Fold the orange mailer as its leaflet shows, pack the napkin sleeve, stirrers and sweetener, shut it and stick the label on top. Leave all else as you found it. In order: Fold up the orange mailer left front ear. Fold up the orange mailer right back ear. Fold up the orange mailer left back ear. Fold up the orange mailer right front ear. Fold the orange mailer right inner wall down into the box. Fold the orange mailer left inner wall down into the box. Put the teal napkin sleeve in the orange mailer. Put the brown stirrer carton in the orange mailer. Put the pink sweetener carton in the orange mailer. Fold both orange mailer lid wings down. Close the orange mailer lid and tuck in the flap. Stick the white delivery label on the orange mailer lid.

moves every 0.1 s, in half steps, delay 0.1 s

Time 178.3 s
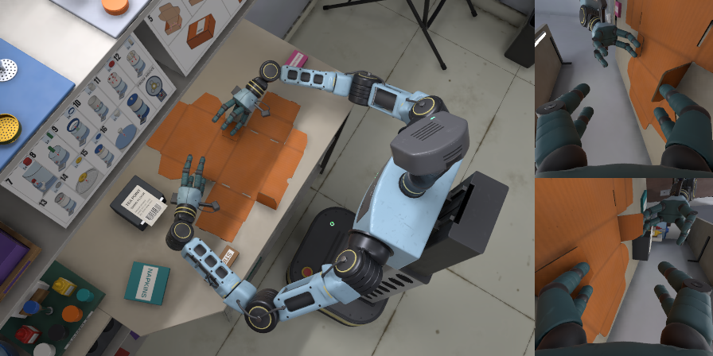C569 R480855426437534430477406475090t519447631i519553631m481553631r481446631e590837451 L461844385514527595496596474091t519554631i519447631m481447631r481553631e511833283

L537528579482500503500t500498500
Rt500483495r500496499 L533544570t500498500
L525552550
L518550531500500500500
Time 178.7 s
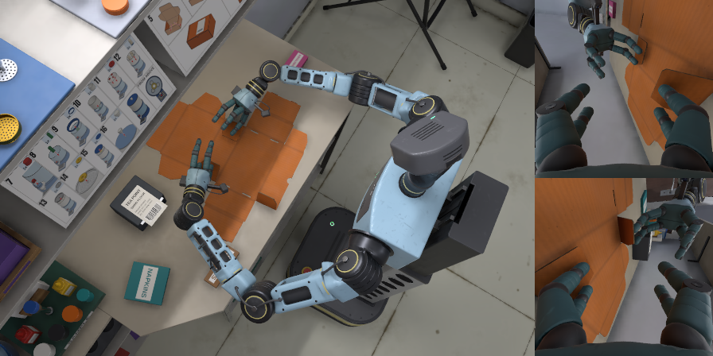C569 R480854426437534430477406475090t519447631i519553631m481553631r481446631e590837451 L466847397514534593495594466089t518553631i519447631m481447631r481553631e509832289

L509540515t501499500
R504508504 L502524502
R513490521r500497499 L489496479t501500500
R525468542502500500500 L477472454t500501500e492480469
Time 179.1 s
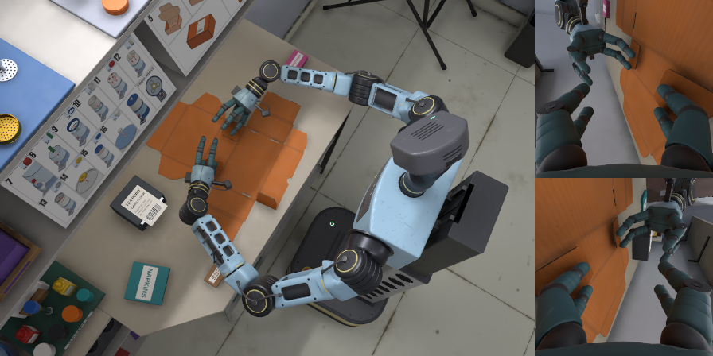C569 R480854426437534430477406475090t519447631i519553631m481553631r481446631e590837451 L468854401514534593495594466087t519551631i519447631m481447631r481553631e510835292

R541458573504500498500r500499500e529474540 L463460425498500502500t500502500
R558456592504498498500t500491498r500502501 L458458403496500502500
R581464584504490498500t500499500r500503501 L479466388496506502500
R600472559502482500500t500512504 L510476386496514500500
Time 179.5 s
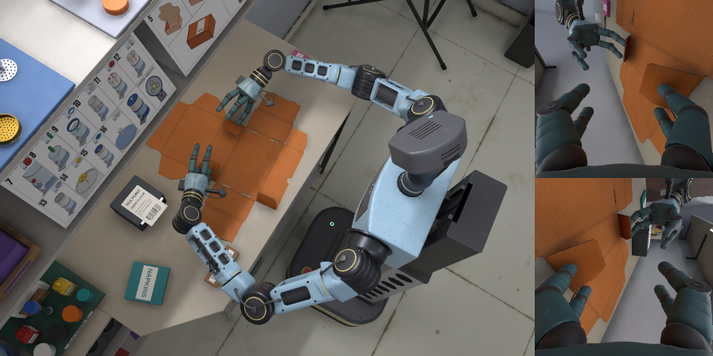C569 R484850435437536431476407474106t519431627i519553631m481553631r481444630e594834456 L464849392513535593495594465089t519552631i519447631m481447631r481553631e510832286

R617482518500470500500t500515504r500502500 L549486393498522500500
R625492484498462502500t500512503 L579492403502528500500
R625498456498458502500t500506501 L600496411502532498500e535482420
R620504440498458502500 L610500415504534498500e537478422
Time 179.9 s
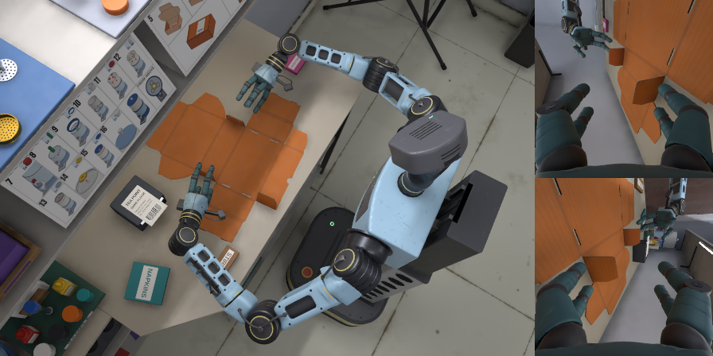C569 R500847441446536424479407470092t519444631i519553631m481553631r481447631e603833461 L468846375521537591492593464089t519553631i519447631m481447631r481553631e513829273

R603510425498462502500 L614502419504536498500
R588516414498464500500e544508499 L615504424504538498500
R576520407500468500500 L619506432504542496500
R569522402500470498500 L622508438504546496500
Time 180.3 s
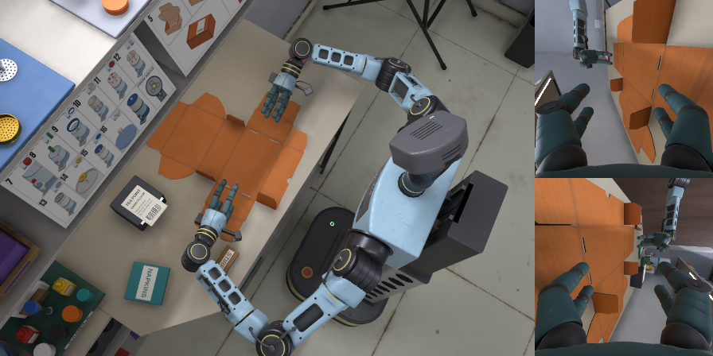C569 R518848431462535414486406467090t519447631i519553631m481553631r481447631e613835462 L486846363537535586486594468089t519553631i519447631m481447631r481553631e520825261

R567524400502472498500 L626512442504548494500
R565524400502472498500 L622512448504548496500
R563524400502474500500 L591508462504536496500
R560524406502474500500 L554504478
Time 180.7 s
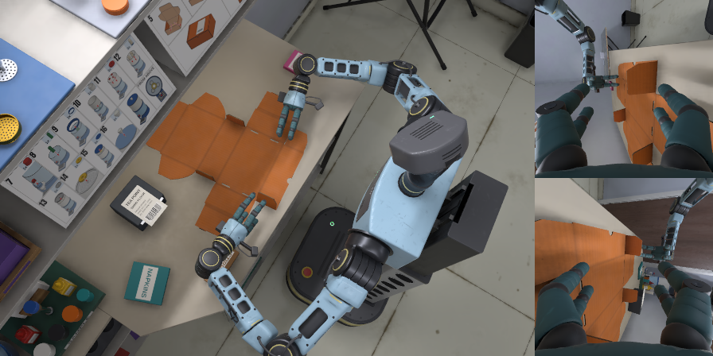C569 R529852416476537410490407465090t519447631i519553631m481553631r481447631e618837462 L505848354556533576481595474089t519553631i519447631m481447631r481553631e524821255

R545530429
R527532458500488500500
R513526481
R506516494
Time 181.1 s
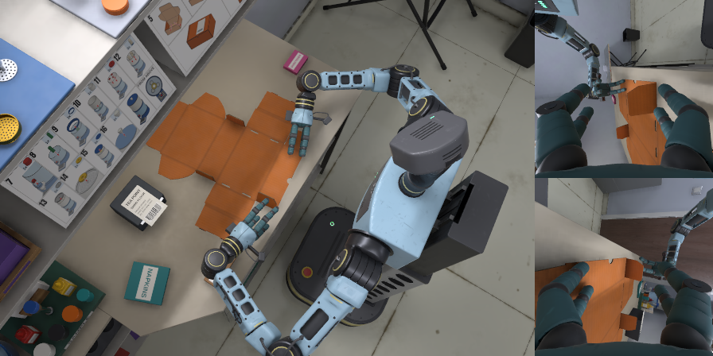C569 R537856404485537408495407463090t519447631i519553631m481553631r481447631e621839460 L512849351563531571479595477089t519553631i519447631m481447631r481553631e525821254

hold
Rt500496499r500496500
Rt500494499r500495500
Rt500493499r500493499
Rt501492499r500492499 L506498504
Rt501491499r500491499 L520486535504500496500
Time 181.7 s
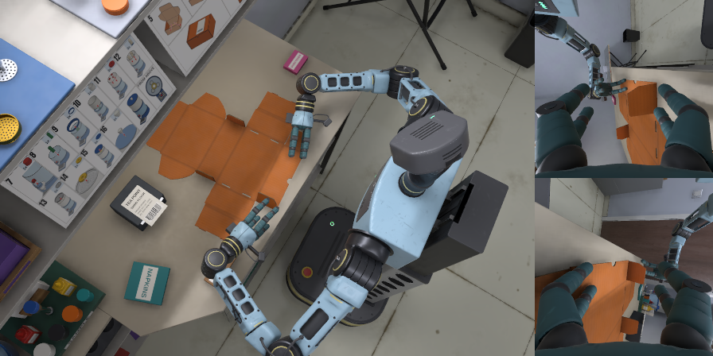C569 R537857404487538408495407463085t518452631i519553631m481553631r481451632e621839459 L512849351564531571479595477089t519553631i519447631m481447631r481553631e525821254

Rt501490499r500491499 L537476569509500493500e488536531
Rr500490498 L545474583
Rt501490498r500490498 L543482581
Rt501489498r500489498 L537496571
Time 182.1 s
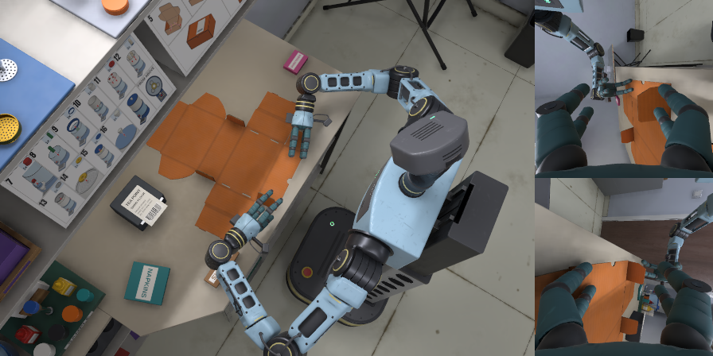C569 R537857404487538408495407462086t518451632i519553631m481553631r481450632e621839460 L516846359565527571482596480089t519553631i519447631m481447631r481553631e524825257

Rt501488498 L534510562500500500500
Rt501488497r500488497 L532522558494500506500
Rt501487497r500488497 L530530554489500513500
Rt501487497r500487497 L525538542487500513500
